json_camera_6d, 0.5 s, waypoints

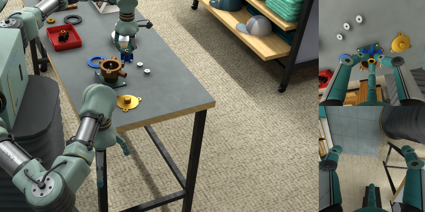R -169 164 1305, -5 76 64, -3 -64 76, 142, tips 0 -82 147, 71 41 147, -71 41 147. L -133 -230 1823, -4 76 65, 62 53 -58, 12, tips 0 14 146, 12 -7 146, -13 -7 146. Base. Camera 1162, 5 -76 -64
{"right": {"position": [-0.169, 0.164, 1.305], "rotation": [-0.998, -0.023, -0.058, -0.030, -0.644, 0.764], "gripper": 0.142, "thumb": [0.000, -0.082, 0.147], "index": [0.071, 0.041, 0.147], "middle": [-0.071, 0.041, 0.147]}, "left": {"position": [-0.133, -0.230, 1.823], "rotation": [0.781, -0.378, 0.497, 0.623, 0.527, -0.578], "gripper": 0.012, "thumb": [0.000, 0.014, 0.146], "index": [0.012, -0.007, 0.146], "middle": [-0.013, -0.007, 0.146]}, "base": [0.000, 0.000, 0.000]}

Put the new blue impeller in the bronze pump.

{"right": {"position": [-0.169, 0.164, 1.305], "rotation": [-0.998, -0.022, -0.057, -0.030, -0.645, 0.764], "gripper": 0.142, "thumb": [0.000, -0.082, 0.147], "index": [0.071, 0.041, 0.147], "middle": [-0.071, 0.041, 0.147]}, "left": {"position": [-0.202, -0.220, 1.833], "rotation": [0.838, -0.315, 0.446, 0.543, 0.561, -0.625], "gripper": 0.000, "thumb": [0.000, 0.005, 0.142], "index": [0.001, 0.000, 0.139], "middle": [0.000, 0.000, 0.139]}, "base": [0.000, 0.000, 0.000]}
